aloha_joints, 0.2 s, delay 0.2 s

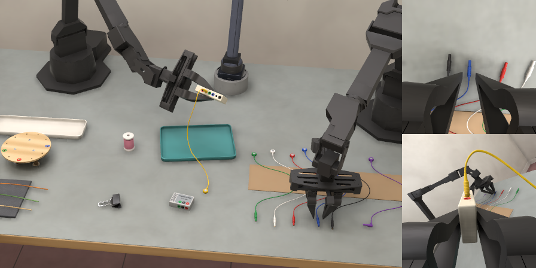R joints 52 16 114 144 39 74, 342 17 189, 28 96 -10, 63 -26 -73, 14. L joints 20 29 88 3 63 -149, 496 303 20, -2 -4 -100, 21 -98 3, 20. Camera 1563 288 1005, -78 -19 -60, -24 97 1
[0.347, 0.514, 1.527, 0.046, 1.103, -2.604, 0.30, 0.913, 0.273, 1.988, 2.521, 0.680, 1.293, 0.21]

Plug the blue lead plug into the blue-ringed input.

[0.347, 0.531, 1.527, 0.049, 1.096, -2.598, 0.30, 0.913, 0.273, 1.988, 2.521, 0.680, 1.293, 0.06]
